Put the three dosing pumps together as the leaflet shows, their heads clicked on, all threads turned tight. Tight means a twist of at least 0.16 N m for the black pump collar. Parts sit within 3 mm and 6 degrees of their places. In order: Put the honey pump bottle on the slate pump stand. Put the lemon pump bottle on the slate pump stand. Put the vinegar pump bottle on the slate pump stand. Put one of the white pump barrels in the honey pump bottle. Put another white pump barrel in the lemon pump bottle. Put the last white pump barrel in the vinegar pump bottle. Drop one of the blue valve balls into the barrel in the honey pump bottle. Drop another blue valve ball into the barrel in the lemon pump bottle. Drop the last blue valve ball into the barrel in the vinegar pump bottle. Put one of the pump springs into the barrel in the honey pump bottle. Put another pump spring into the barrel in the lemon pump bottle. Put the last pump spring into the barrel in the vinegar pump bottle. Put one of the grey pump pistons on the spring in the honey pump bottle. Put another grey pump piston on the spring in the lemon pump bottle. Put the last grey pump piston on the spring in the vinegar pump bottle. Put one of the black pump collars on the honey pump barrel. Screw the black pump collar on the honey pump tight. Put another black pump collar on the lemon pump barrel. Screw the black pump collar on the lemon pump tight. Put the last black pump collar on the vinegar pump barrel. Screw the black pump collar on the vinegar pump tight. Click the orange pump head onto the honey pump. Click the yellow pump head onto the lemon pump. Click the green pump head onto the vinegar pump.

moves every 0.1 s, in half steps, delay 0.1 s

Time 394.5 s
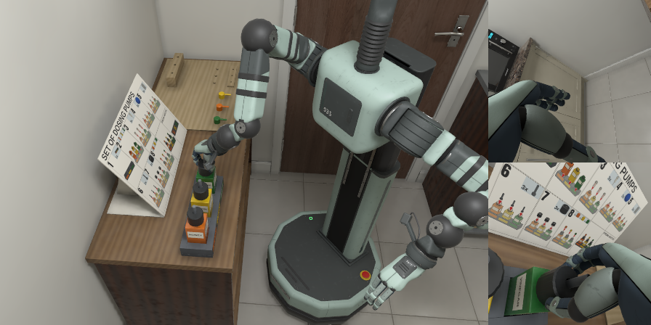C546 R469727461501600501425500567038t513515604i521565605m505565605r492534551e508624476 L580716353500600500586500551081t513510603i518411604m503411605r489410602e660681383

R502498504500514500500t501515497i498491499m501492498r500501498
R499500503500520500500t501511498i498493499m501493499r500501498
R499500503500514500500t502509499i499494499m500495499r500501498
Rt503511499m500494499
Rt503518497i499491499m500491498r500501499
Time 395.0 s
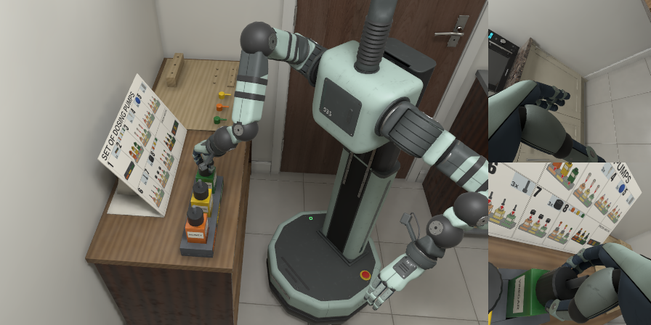C546 R468727461501600501433500574040t511513604i520565605m505565605r492535548e508626475 L580716353500600500586500551081t513510603i518411604m503411605r489410602e660681383

Rt504526494i498487498m500487497
R502500504500502500500t505530492i498486497m499486496
R502500504500514500500i498485497m499486496
R502500504500522500500t505527493i498486497
Rt506525494i498487498m500487497
Rt508522495i498489498m500489497
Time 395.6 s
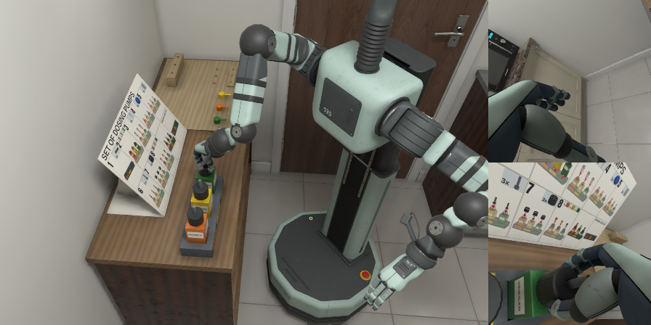C546 R468727461501600501440499580038t509514604i521564605m505565605r492536547e508627475 L580716353500600500586500551081t513510603i518411604m503411605r489410602e660681383

R502498505500502500500t509520496i498491498m500490497
Rt509517497i498492499m499491498
Rt505511498i498494499m499494498
Rt501503500i500498500m500498500
Rt499500500i501500500m500501500
Rt499500500i500501500
R501500502t499500500m500502500
Ri499501500
Rt500497500i500504500m500504500
Rt501494500i500507500m500506500r500499503
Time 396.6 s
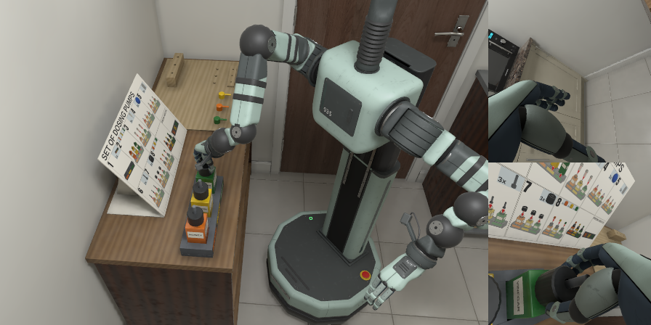C546 R469727461501600502441499581043t509511605i521566606m505566605r492536547e507627475 L580716353500600500586500551081t513510603i518411604m503411605r489410602e660681383

Rt502493500i500507500m500507500r500498505
Rt503496500i499504500m500504500r500498506
Rr500499505
hold
R501496502r500500502
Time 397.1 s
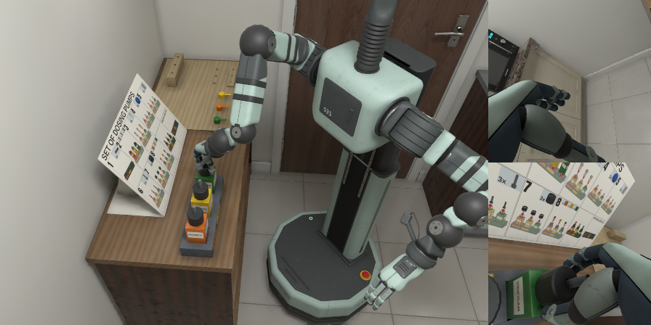C546 R469727461501600502441499581056t512505605i520573606m505573605r492534554e507627475 L580716353500600500586500551081t513510603i518411604m503411605r489410602e660681383

R499484503
R500468504
R502452504
R502440504
R496436506500496500500
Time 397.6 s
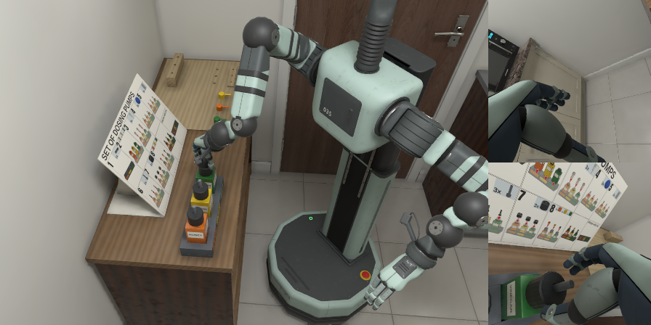C546 R468719461501600502441499581056t512505605i520573606m505573605r492534555e510623476 L580716353500600500586500551081t513510603i518411604m503411605r489410602e660681383

R487442515500490500500t500501500i500499500m500499500
R468454532500480500500t501504500m500498500e498468540
R451468546498470501500t501511500i500496500m500495499r500500498
R442482557498466501500t500502500i500499500m500499500r500500501
R444490562500464500500t500506500i500497500m500496500r500500499
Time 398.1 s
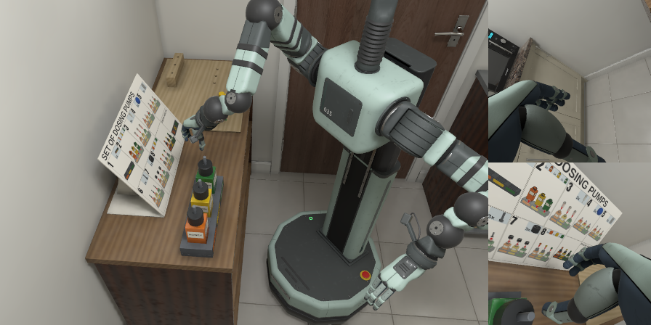C546 R460706468501600501427500569047t513511605i520571606m505570605r492534554e511613486 L580716353500600500586500551081t513510603i518411604m503411605r489410602e660681383

R449498562500464500500t500497500i500500499m500501500r500500501
R455504562500464500500t500498500i500499500m500499500
R461508564500464500500m500501500
R465510564498464501500t500499500i500499500m500499500
R471514563498464501500
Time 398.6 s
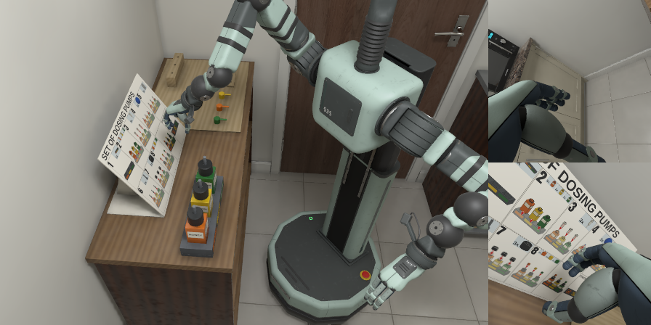C546 R447707485501600501408501540048t513510605i520570606m505569605r492534555e505609504 L580716353500600500586500551081t513510603i518411604m503411605r489410602e660681383

R475516566500466500500t500501500i500499500
R481518565500464500500t500504500i500498500m500498500
R487520565498464501500t500509499i500496500m500496499r500500498
R490518566499464503500t500502500i500499500m500499500r500500501
R494520566501464502500t500499500r500500501
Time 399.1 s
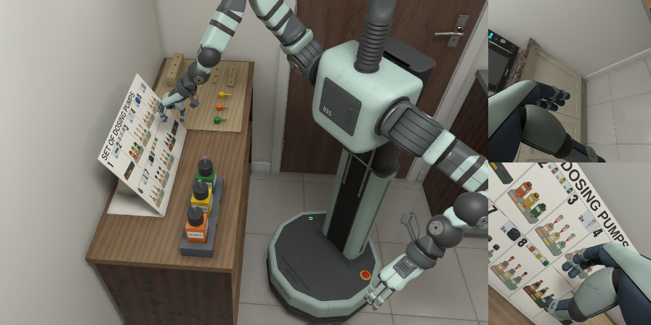C546 R441712502501600500400501506039t513515604i520566605m505566605r492534554e501610526 L580716353500600500586500551081t513510603i518411604m503411605r489410602e660681383

R499522566500464500500i500501500r500500501
R505524566500464500500t500499500i500499500m500499500
R510526568500464500500i500499500e513520569
R516526565500464500500e513510540
R520524565500462500500i500499500m500499500e509506525
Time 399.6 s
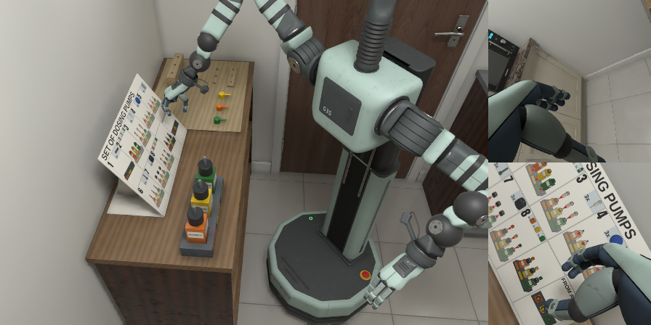C546 R442719520501600500404501473041t513513604i520566605m505566605r492534555e503615550 L580716353500600500586500551081t513510603i518411604m503411605r489410602e660681383

R523524566500462500500e504508518
R527526569500464500500t500501500e497512512
R531528569500464500500e489516509
R535526570500464500500e484520507
R540528570500464500500e477528508
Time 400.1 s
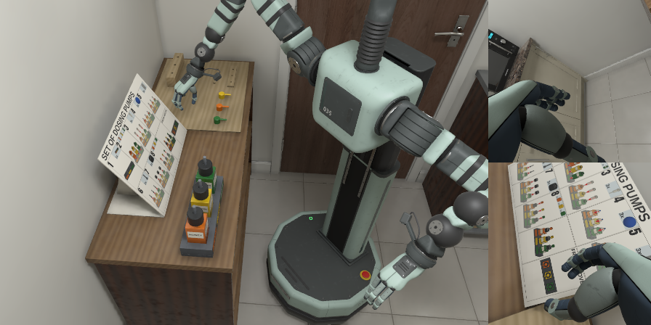C546 R449726538501600500419501441040t513513604i520565605m505565605r492534555e503618555 L580716353500600500586500551081t513510603i518411604m503411605r489410602e660681383

R544528570500464500500e471536504
R547528571500464500500e469544509
R550530572500464500500e481548526
R554534572498464501500
R559538572498464501500
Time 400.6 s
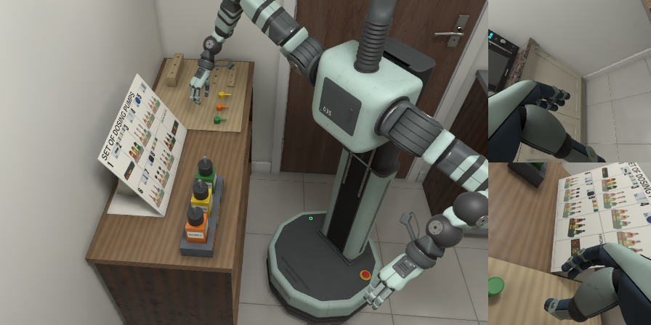C546 R461734558500600500444500417040t513513604i520565605m505565605r492534555e497628558 L580716353500600500586500551081t513510603i518411604m503411605r489410602e660681383

R560540570500464500500
R552548558500468500500
R541550543500474500500
R523542522502486499500
R508530507502496499500
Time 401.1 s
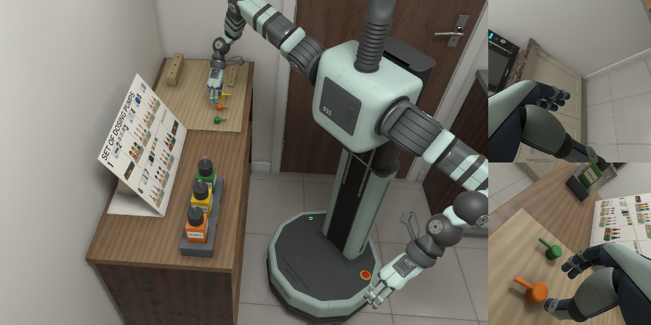C546 R474747573500600499470499405040t513513604i520565605m505565605r492534555e498644570 L580716353500600500586500551081t513510603i518411604m503411605r489410602e660681383

R503514501
R502502499500500500500
hold
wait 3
R502498499
R503498497
